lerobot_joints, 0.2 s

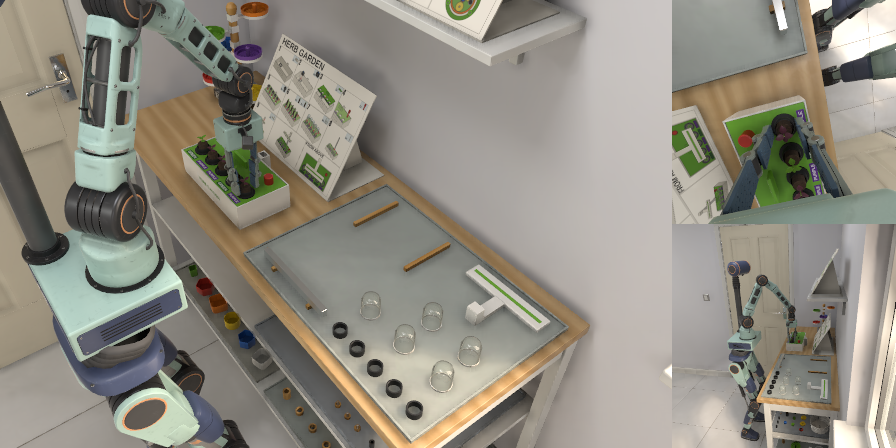R joints -35 21 -12 122 7 38 109, 388 167 109, -1 0 -100, -100 0 1, 40. Torso joints 409. Base. Camera -151 -935 1058, 44 60 -67, 80 -60 0
{"j1.pos": -35.1, "j2.pos": 21.2, "j3.pos": -11.7, "j4.pos": 122.2, "j5.pos": 7.2, "j6.pos": 37.8, "j7.pos": 108.5, "grip.pos": 29, "t1.pos": 409.1, "forward.pos": 0.0, "left.pos": 0.0, "turn_left.pos": 0.0}

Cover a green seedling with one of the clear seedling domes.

{"j1.pos": -35.1, "j2.pos": 17.6, "j3.pos": -12.7, "j4.pos": 121.5, "j5.pos": 6.0, "j6.pos": 42.0, "j7.pos": 108.7, "grip.pos": 31, "t1.pos": 409.2, "forward.pos": -0.2, "left.pos": 0.0, "turn_left.pos": 0.0}
